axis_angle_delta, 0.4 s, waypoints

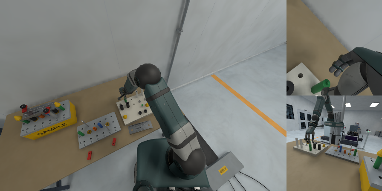R 566 347 129, 0 0 -100, 84 54 0, 37, tips 15 22 125, 23 73 125, 7 74 125. Base. Head 0 54. Camera 14 173 898, 59 0 -81, 0 -100 0

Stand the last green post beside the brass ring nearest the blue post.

position: 0.6 -0.4 -0.5; rotation: -0.45 -0.87 -0.18 0.5; gripper: 3.0; thumb: 0.0 0.3 -0.1; index: 0.0 -0.2 0.0; middle: 0.0 -0.3 -0.1
base: 0.0 0.0 0.0
